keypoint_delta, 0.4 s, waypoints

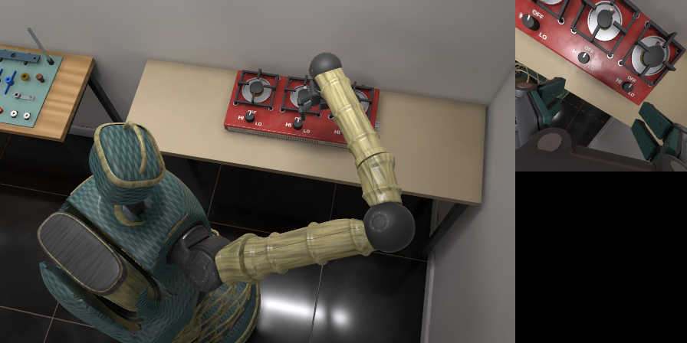R 94 1435 838, 0 100 0, 100 0 8, 112. Base. Camera 2482, -7 91 41, 100 8 0

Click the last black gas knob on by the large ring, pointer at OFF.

done
